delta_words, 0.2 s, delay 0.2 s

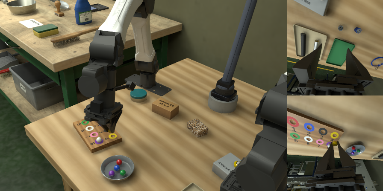R -97 550 691, -8 97 -22, 92 -1 -38, 15. L 245 488 394, 0 100 3, 76 2 -65, 75. Camera 599, 0 53 85, 100 0 0

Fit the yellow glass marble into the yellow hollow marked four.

R down 3 away 1 tipaway 1 close 2
